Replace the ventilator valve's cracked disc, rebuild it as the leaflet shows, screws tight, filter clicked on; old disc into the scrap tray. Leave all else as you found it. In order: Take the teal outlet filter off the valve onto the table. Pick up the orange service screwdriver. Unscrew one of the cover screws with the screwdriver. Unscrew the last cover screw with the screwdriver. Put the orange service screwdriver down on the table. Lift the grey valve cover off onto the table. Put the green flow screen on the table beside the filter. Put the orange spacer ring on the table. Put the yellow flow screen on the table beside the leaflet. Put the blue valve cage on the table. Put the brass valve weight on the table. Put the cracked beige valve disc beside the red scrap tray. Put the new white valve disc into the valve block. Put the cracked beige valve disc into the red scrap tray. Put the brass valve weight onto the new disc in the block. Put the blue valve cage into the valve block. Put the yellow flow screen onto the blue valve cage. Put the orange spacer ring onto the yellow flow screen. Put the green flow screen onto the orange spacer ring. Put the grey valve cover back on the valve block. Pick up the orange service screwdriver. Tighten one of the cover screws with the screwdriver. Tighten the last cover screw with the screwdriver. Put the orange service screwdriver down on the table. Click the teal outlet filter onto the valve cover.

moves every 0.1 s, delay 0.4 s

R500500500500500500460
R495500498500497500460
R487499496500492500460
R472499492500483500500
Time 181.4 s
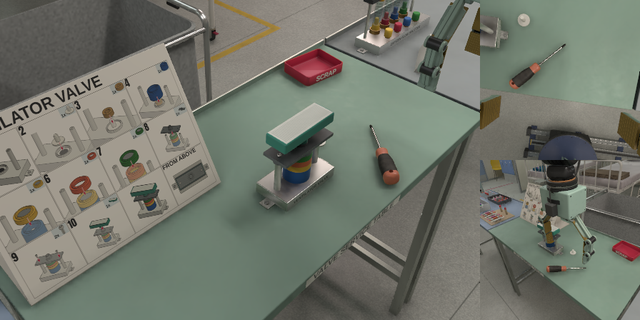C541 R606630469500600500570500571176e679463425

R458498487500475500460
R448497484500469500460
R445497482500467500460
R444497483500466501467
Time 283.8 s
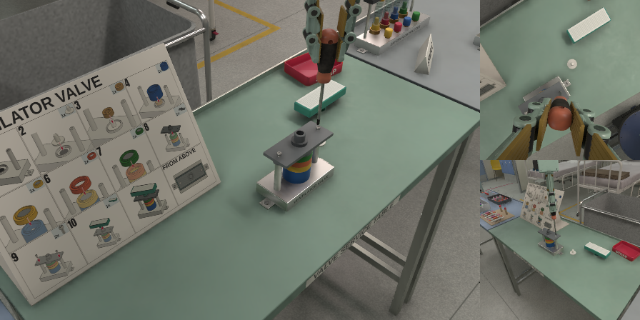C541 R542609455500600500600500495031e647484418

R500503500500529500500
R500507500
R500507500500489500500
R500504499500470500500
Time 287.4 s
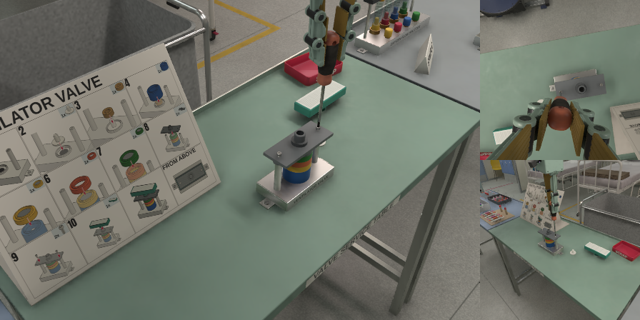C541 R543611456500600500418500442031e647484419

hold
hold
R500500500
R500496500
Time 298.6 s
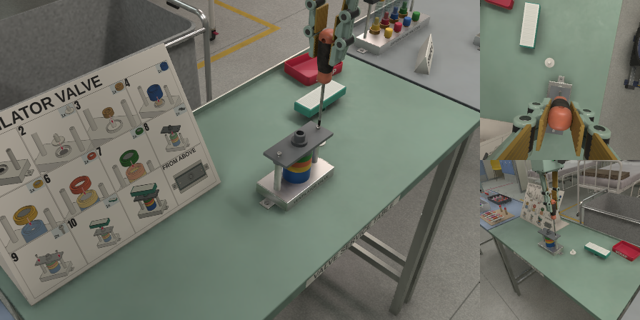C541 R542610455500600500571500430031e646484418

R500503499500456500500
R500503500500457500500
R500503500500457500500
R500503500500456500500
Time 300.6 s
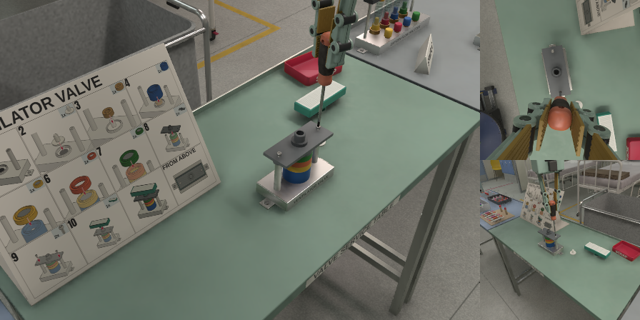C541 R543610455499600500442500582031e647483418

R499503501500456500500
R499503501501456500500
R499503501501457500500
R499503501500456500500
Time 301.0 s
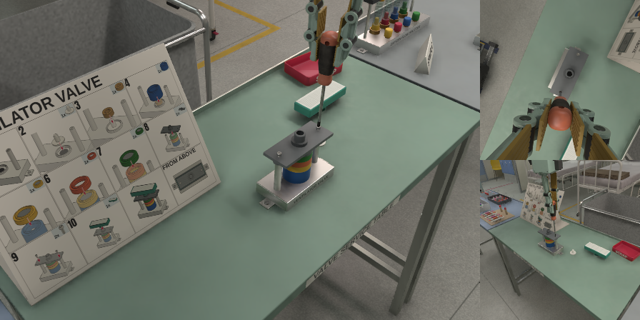C541 R543610455500600499406500534031e647484419

R499503500500456500500
R499503500500456500500
R499503500501457500500
R499503500500456500500
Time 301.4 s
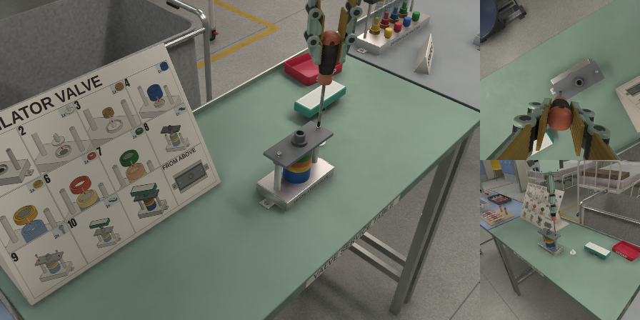C541 R543610456500600500404500473031e647484419

R499503500500464500500
R500503500500480501500
R500503500
hold
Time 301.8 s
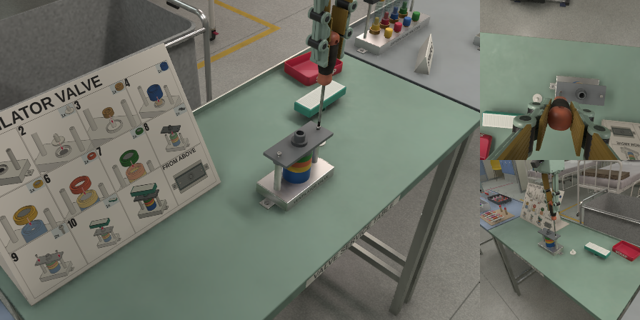C541 R542610456500600500437500422031e646484418

hold
R499499500
R500495500500503500500
R500494500500517500500
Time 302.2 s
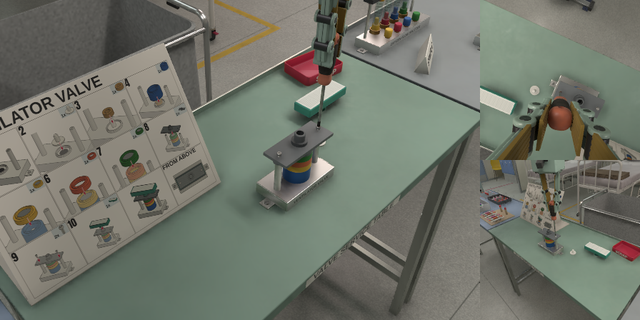C541 R543610456500600500452500413031e647484418

R500496500500532500500
R500500499500540500500
R500500499500542500500
R500500500500542500500
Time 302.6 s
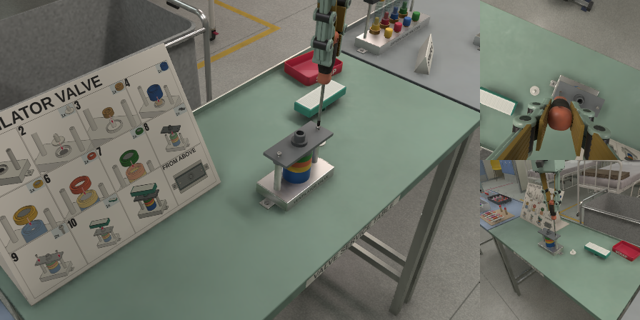C541 R542609456500600500443500418031e647484418

R500499500500542500500
R500500500500542500500
R500500499500542500500
R500500499500542500500
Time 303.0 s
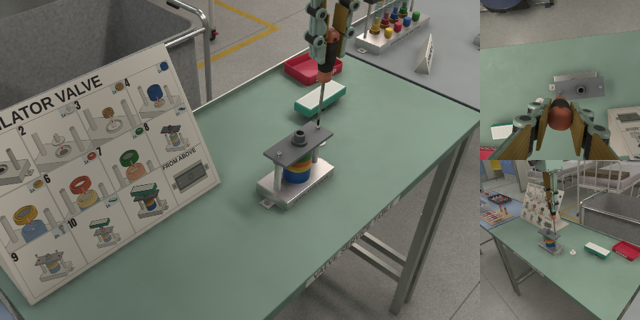C541 R542609455500600500407500463031e647484418

R500499500500542500500
R501499500500542500500
R501500500500542500500
R500500499500542500500
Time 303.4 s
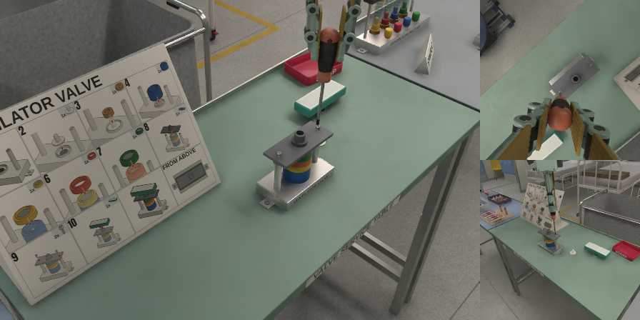C541 R542609455500600500403500523031e647484418

R499500500500542500500
R500500500500542500500
R500500500500542500500
R501499499500542500500
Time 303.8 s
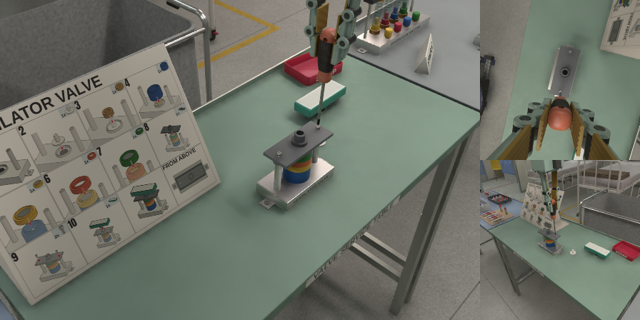C541 R543609455500600500433500574031e647483418

R500499499500542500500
R500500500500542500500
R500500500499542500500
R500500500499542500500
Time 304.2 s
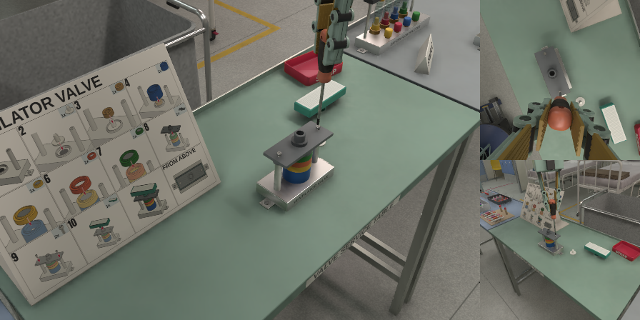C541 R543609455500600500487500599031e647484418

R500502500500534500500
R500506499500518500500
R500508499500498500500
R501504500500477500500
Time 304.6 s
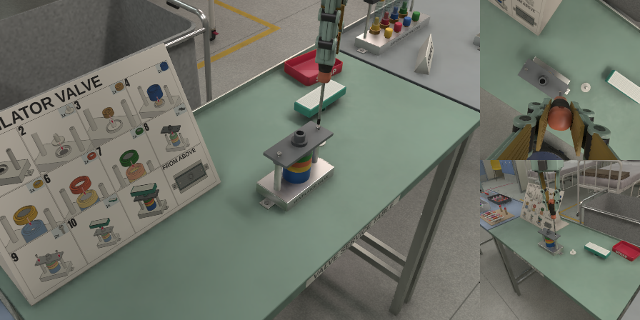C541 R543609455500600500546500589031e647484418

R501503500500463500500
R500503501500458500500
R500503501500457500500
R500503501500457500500
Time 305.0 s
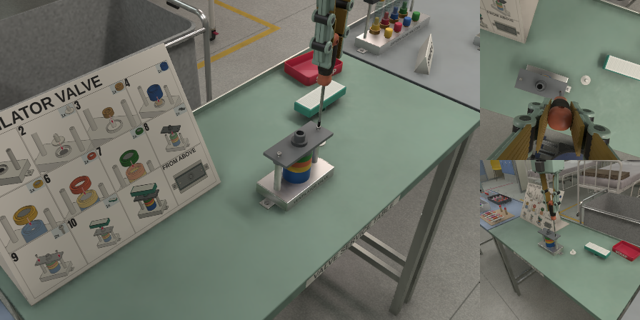C541 R543610455500600500548500588031e647484418

R500503501500457500500
R500503501501457500500
R500503501501457500500
R500503500501458500500
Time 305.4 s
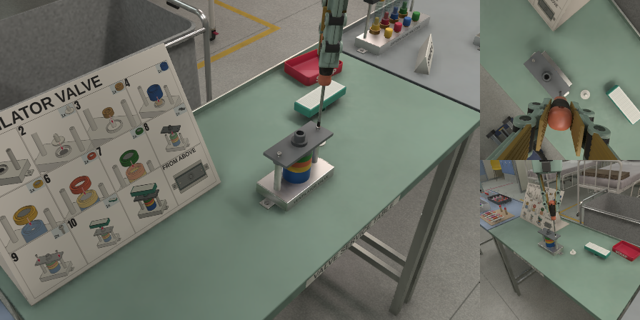C541 R543610455500600500490500600031e647484418

R500503501500457500500
R499503501500457500500
R500503501500457500500
R499503501501457500500
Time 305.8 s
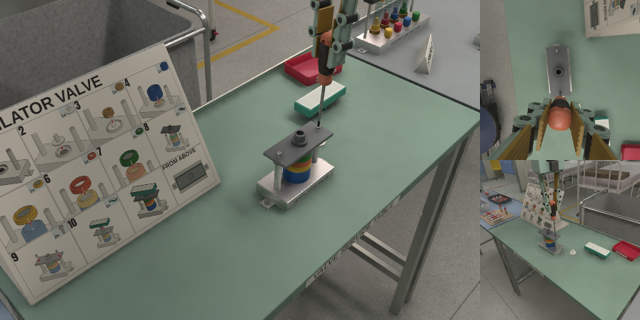C541 R543610455500600500436500576031e647484418

R499503500501457500500
R499503501500457500500
R499503501500457500500
R499503501500457500500
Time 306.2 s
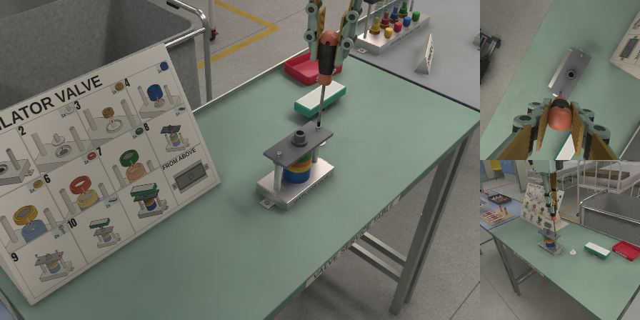C541 R543610455500600500403500526031e647484418

R499503500501457500500
R499503500501457500500
R500503500500457500500
R500503500500458500500
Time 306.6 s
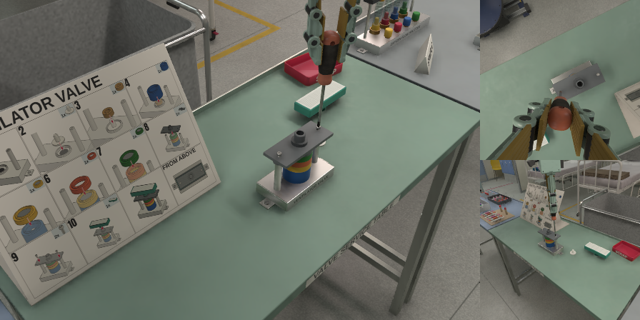C541 R543610456500600499406500466031e646484419

R500503500500471500500
R500503500500487500500
hold
R500503500500499500500
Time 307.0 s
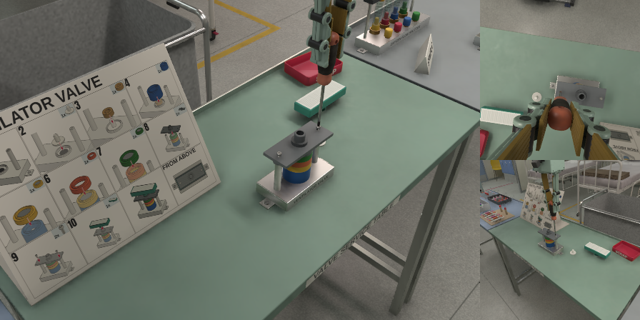C541 R542610456500600500442500419031e646484418

R500503500
hold
R499497500
R500491501500501500500
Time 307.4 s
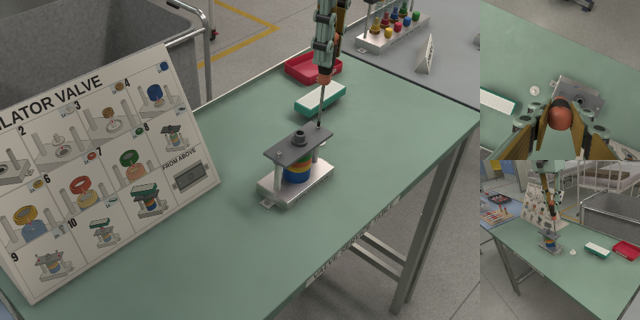C541 R542610456500600500451500413031e646484418

R503487502499510500500
R507488505499522499500
R511493507498532498500
R513497509498538498500
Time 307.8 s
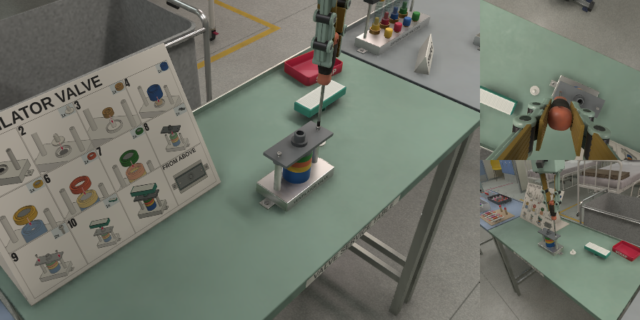C541 R542609456500600500451500413031e647484418

R513501510498540498500
R513504509497540498500
R512508508497540499500
R513510509498540499500
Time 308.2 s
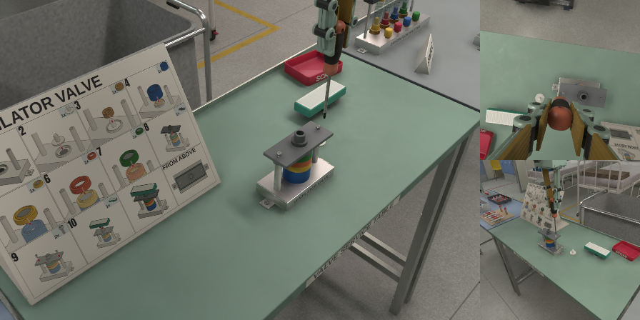C541 R546606458501600498420500440031e649482420

R513511509498540500500
R513511509498540500500
R513511509498540501500
R513511509498541502500
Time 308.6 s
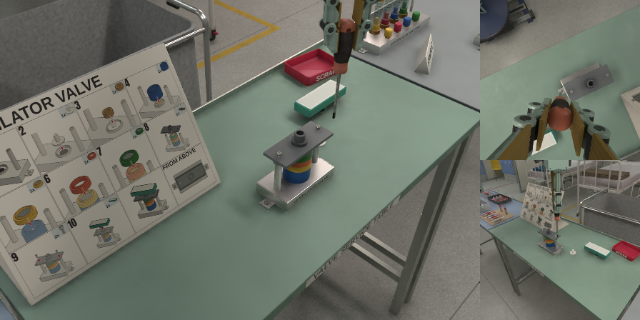C541 R551609462500600494400500494031e652481424

R513511509498540502500
R513511509499540502500
R513511509499540502500
R513511508499540502500
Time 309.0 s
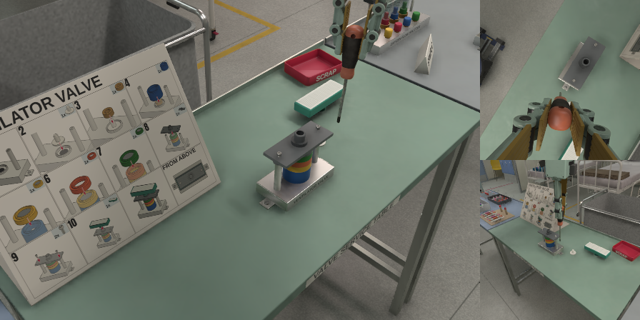C541 R557614466494599492413499550031e657478426

R513511509499540502500
R513511510499541502500
R513510509499539501500
R512510508500538501500
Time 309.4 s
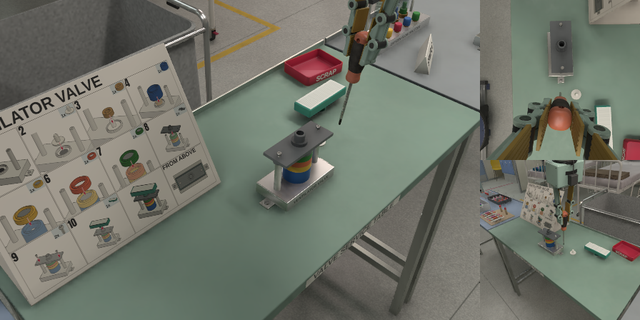C541 R562618469487599495455498589031e663474427

R510511508500536501500
R511509507501533501500
R510509508502532501500
R510509507502532501500
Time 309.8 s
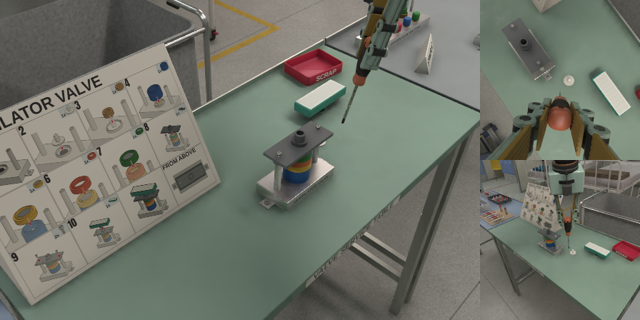C541 R567623473483599502510500599031e666471426

R510509507502532501500
R510508507502531501500
R510508507502531501500
R510509506502531500500
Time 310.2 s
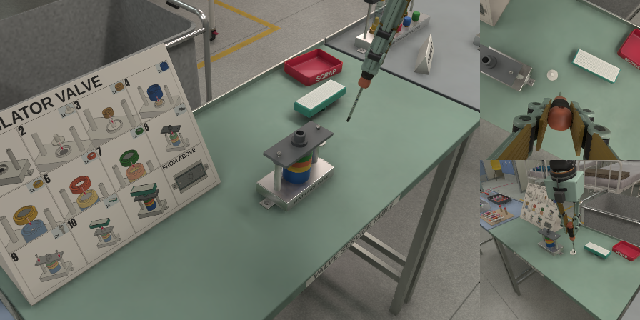C541 R571627476484598511555499584031e667471425

R510510507503532500500
R511509507503532501500
R510510507502531501500
R509513506502527501500
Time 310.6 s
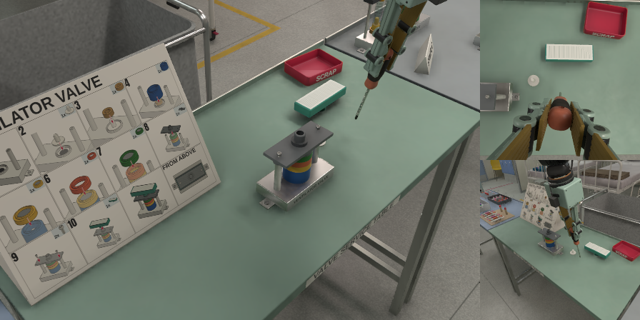C541 R575631479489598519585499552031e665471424

R506516503501520500500
R503517498
R501517488498503500500
R501517475496500500500
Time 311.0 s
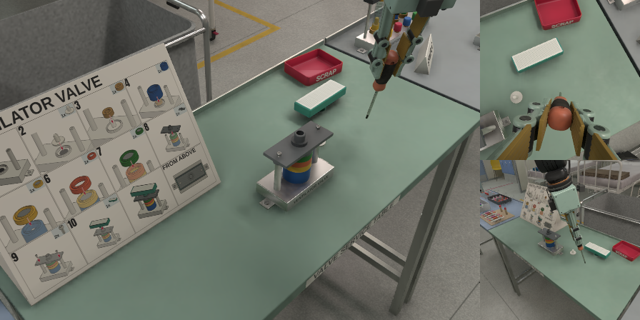C541 R580635482497597525599500511031e661474424

R501521465493500500500
R500529462491500500500
R501535464489500499500
R500537468489500500500
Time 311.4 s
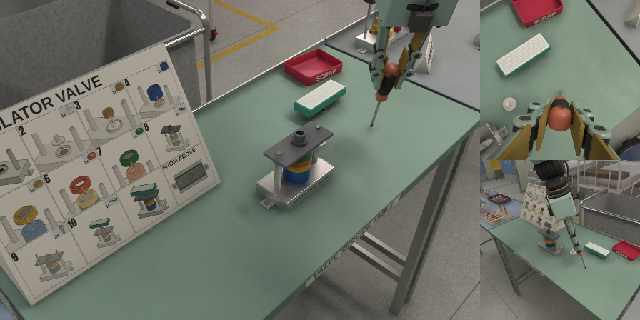C541 R580642478500597524600500502031e657477423

R501540472490500500500
R501543478490500500500
R501543484490499500500
R500536490491500501500
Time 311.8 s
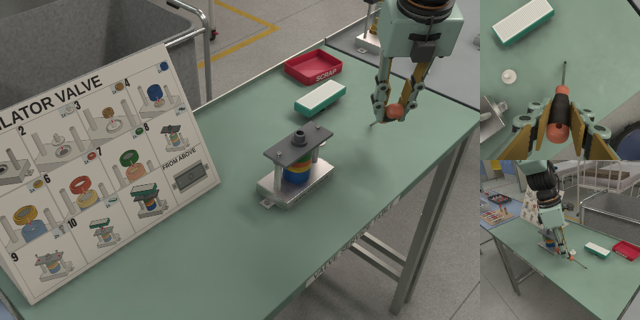C541 R581654463500599514600499502031e651481422

R500528494494500501500
R500519498496500501500
R500511499
R500505500
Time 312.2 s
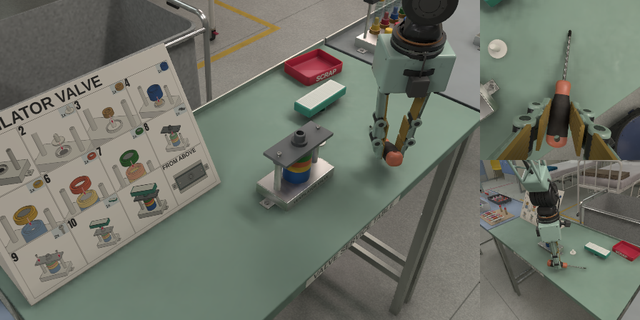C541 R581671456501600503600499502031e643490426

hold
hold
R500503500499501500521
hold
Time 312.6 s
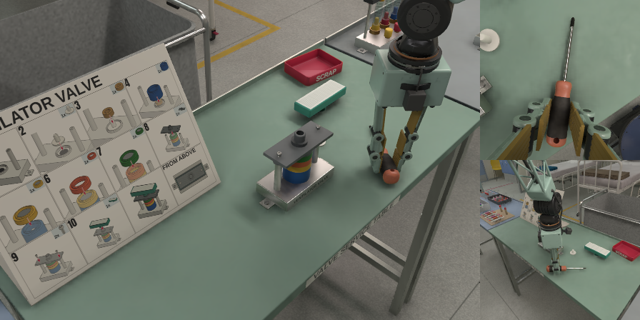C541 R581676455500600501600500503031e641493429

R500503500499500500500
hold
R500500500
hold
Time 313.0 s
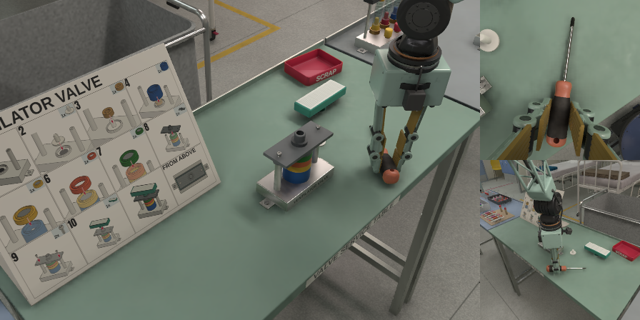C541 R581676455500600501600500502031e641493429

hold
hold
R500492500
R499482500
